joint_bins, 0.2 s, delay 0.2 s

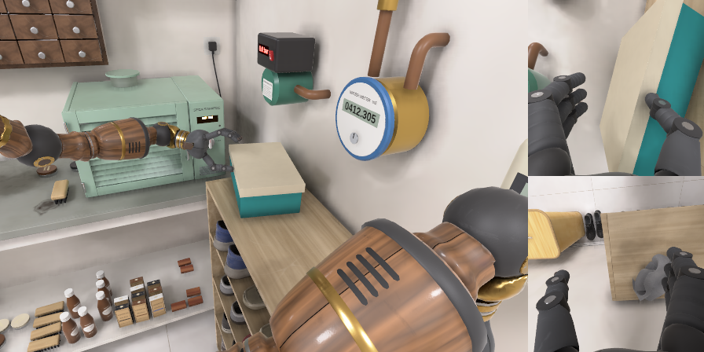R joints 53 0 61 0 -114 -90, 699 -237 1114, 0 0 -100, 0 100 0, 126, tips 0 -75 145, 23 74 147, 0 74 147, -23 74 147. L joints 25 40 49 120 -60 -78, 697 497 1085, 81 -57 -16, -28 -13 -95, 80, tips 0 50 145, 23 -48 147, 0 -48 147, -23 -48 147. Torso joints 916. Camera 428 -353 1518, 35 79 -50, 92 -39 3

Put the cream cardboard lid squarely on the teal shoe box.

128 128 128 128 128 128 255 128 128 128 128 128 128 128 128 128 128 128 128 123 130 133 131 129 129 185 128 134 128 128 122 128 128 122 128 128 122 128 128
